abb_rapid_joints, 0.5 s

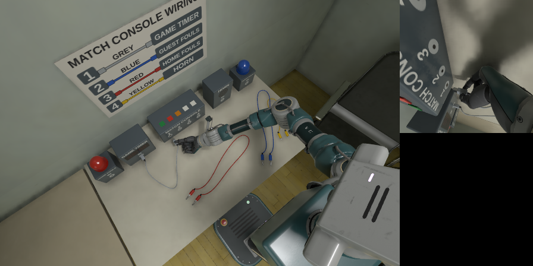R joints 57 25 -103 76 29 -11 -141, 590 86 49, 58 81 -4, -3 -3 -100, 3, tips 16 33 124, 16 57 126, 7 45 64, -10 42 57, -22 41 52. Torso joints 771. Base. Camera 213 169 1042, 33 -19 -92, -60 -80 -4
MoveAbsJ [57.1,24.7,-102.8,76.1,29.0,-10.7,-140.9], vmax, fine, tool0;
g_MoveTo 2.7;
Set_thumb [16.0,33.2,124.3];
Set_index [16.0,57.2,125.6];
Set_middle [6.8,44.7,64.3];
Set_ring [-10.2,42.3,57.2];
Set_little [-21.6,41.5,51.9];
Set_torso [770.7];
Set_base [0.0,0.0,0.0];

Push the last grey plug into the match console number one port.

MoveAbsJ [57.4,24.1,-103.4,74.9,29.6,-9.7,-140.8], vmax, fine, tool0;
g_MoveTo 0.0;
Set_thumb [16.8,38.9,122.9];
Set_index [17.0,51.7,124.3];
Set_middle [6.8,44.8,64.4];
Set_ring [-10.3,42.3,57.2];
Set_little [-21.6,41.5,51.8];
Set_base [0.1,0.2,0.0];
